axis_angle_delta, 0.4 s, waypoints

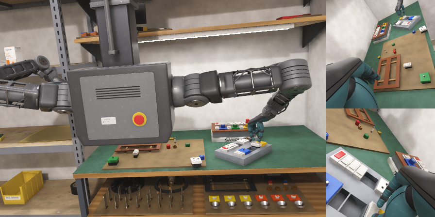R 389 -529 78, 0 0 -100, 69 72 0, 5, tips 15 32 124, 16 61 125, 6 44 74, -10 40 66. L 321 382 329, 1 1 -100, -51 86 0, 96, tips 15 12 123, 21 -106 124, 4 -106 125, -13 -107 122. Base. Camera -924 -256 538, 97 13 -21, 12 -99 -8

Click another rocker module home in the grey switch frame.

right position: -0.1 0.0 -1.4; rotation: 0.16 -0.78 0.60 0.9; thumb: -0.1 0.0 0.0; index: 0.0 0.0 0.0; middle: 0.0 0.0 0.1; ring: 0.0 0.0 0.1
base: 0.0 -0.1 0.0
